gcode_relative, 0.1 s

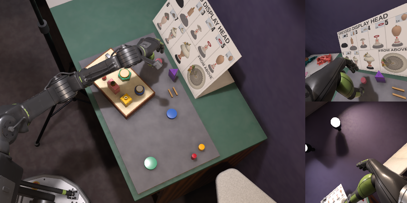R 403 -117 411, 19 98 -3, 95 -18 28, 96, tips 15 -12 123, 21 106 124, 4 106 125, -13 107 122, -28 104 102. L 487 642 155, 24 5 -97, -31 -94 -13, 52, tips 15 -12 124, 23 -79 125, 6 -80 125, -10 -40 66, -21 -39 60. Base. Camera 511 -65 1486, -1 36 -93, 99 12 3

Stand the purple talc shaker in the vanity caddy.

T2 G91 G1 X12.4 Y-0.9 Z-4.1 A-0.1 B1.9 C-3.5 S43.9
T2 M100 (little) -0.2 -1.2 -0.5
